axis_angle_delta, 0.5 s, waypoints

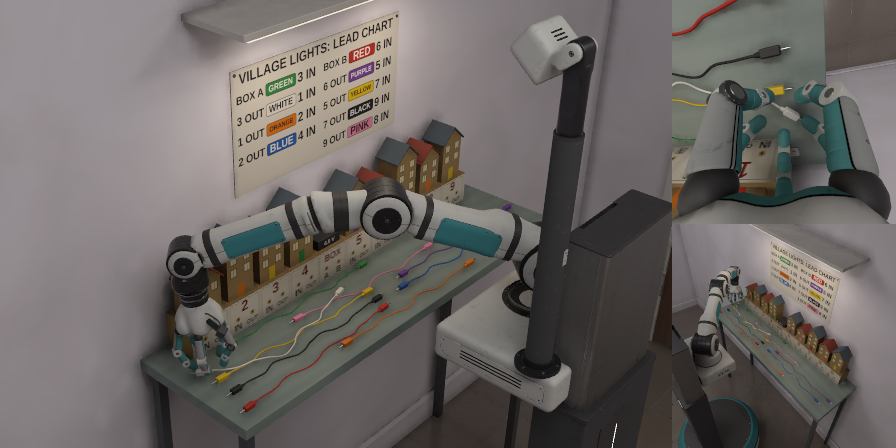R 527 515 911, -12 -7 -99, 90 41 -14, 48, tips 0 -32 146, 31 -10 146, 19 26 146, -19 26 146, -30 -10 147. Base. Camera -800 1597 2229, 58 -64 -50, -74 -67 1

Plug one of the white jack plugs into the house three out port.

position: 0.0 -0.2 -3.1; rotation: 0.06 -0.01 -1.00 6.4; gripper: 3.9; thumb: 0.0 0.5 -0.1; index: -0.6 0.2 -0.1; middle: -0.4 -0.5 -0.1; ring: 0.3 -0.5 -0.1; little: 0.6 0.2 -0.2
base: 0.0 0.0 0.0
